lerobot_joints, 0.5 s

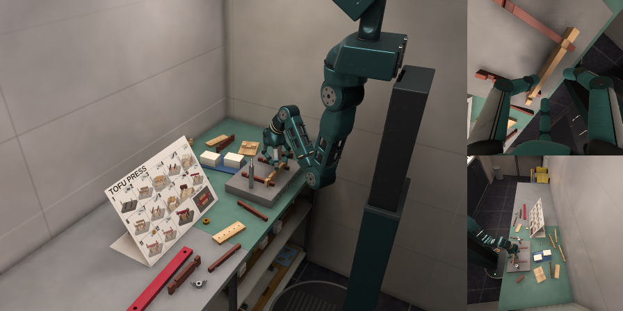R joints 32 2 134 15 -105 160, 338 -136 115, -12 1 -99, -99 7 12, 54, tips 0 -20 152, 37 22 153, -37 21 153. Torso joints 734. Base. Camera -165 1155 1001, 41 -75 -53, -88 -47 -1
{"j1.pos": 31.7, "j2.pos": 1.8, "j3.pos": 134.2, "j4.pos": 15.3, "j5.pos": -105.3, "j6.pos": 160.2, "grip.pos": 36, "thumb_x.pos": 0.0, "thumb_y.pos": -19.6, "thumb_z.pos": 152.2, "index_x.pos": 37.3, "index_y.pos": 21.5, "index_z.pos": 152.6, "middle_x.pos": -37.2, "middle_y.pos": 21.5, "middle_z.pos": 152.6, "t1.pos": 733.7, "forward.pos": 0.0, "left.pos": 0.0, "turn_left.pos": 0.0}

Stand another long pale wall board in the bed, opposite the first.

{"j1.pos": 29.6, "j2.pos": 6.8, "j3.pos": 133.6, "j4.pos": 15.9, "j5.pos": -106.7, "j6.pos": 160.8, "grip.pos": 29, "thumb_x.pos": 0.0, "thumb_y.pos": -26.6, "thumb_z.pos": 152.2, "index_x.pos": 25.7, "index_y.pos": 15.2, "index_z.pos": 152.6, "middle_x.pos": -25.7, "middle_y.pos": 15.2, "middle_z.pos": 152.6, "t1.pos": 733.7, "forward.pos": 0.0, "left.pos": 0.0, "turn_left.pos": 0.0}
